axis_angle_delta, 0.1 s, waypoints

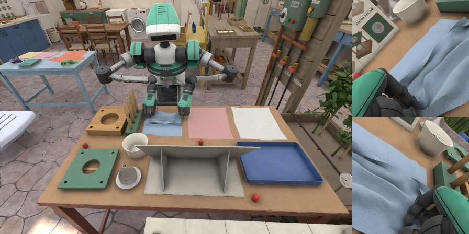R 453 -74 14, 2 3 -100, 98 -22 1, 18, tips 16 35 120, 20 57 122, 4 78 124, -12 71 122, -28 73 109. L 493 117 35, 0 -4 -100, -94 34 -1, 0, tips 14 -42 124, 22 -51 126, 5 -50 125, -13 -47 122, -27 -49 109. Base. Camera 1326 122 696, -77 -4 -63, -2 100 -3

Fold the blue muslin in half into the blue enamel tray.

right position: -0.1 0.0 -0.7; rotation: -0.05 0.99 0.16 0.6; gripper: 0.0; thumb: 0.5 3.3 -1.9; index: -0.1 -1.5 -0.8; middle: 0.0 -1.5 -0.3; ring: 0.0 -0.2 0.0; little: 0.0 -0.2 0.0
left position: 0.1 0.0 0.0; rotation: 0.20 0.96 -0.18 0.1; gripper: 0.1; thumb: 0.9 -4.9 -3.5; index: -0.5 3.1 -1.8; middle: 0.0 1.4 -0.9; ring: 0.0 0.0 0.0; little: 0.0 -0.1 0.0
base: 0.0 0.0 0.0
